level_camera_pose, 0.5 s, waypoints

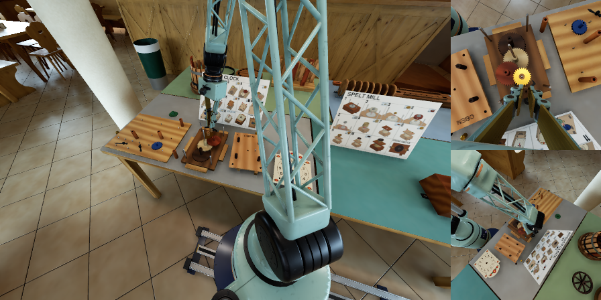R -85 571 674, -11 98 -15, -76 2 65, 14. Base. Head -30 50. Camera 671, 0 77 64, 100 0 0
R479643419489598485424502565014 B500500500 E500500

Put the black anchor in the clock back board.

R479649418489598486424501565008
